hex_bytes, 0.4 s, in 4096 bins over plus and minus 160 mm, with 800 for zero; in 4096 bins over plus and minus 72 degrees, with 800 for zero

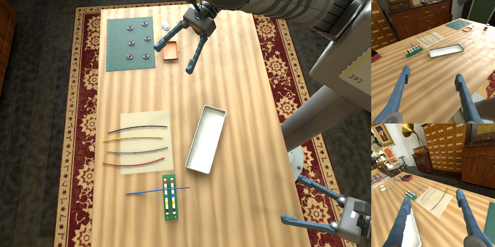R -32 636 467, -59 39 -71, -75 7 66, 124. L 320 709 42, -73 56 38, 57 21 79, 124. Camera 1703, 1 93 36, 100 -1 0

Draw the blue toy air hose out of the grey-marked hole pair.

80080080080080080000081C7BE8B28167F47D8252
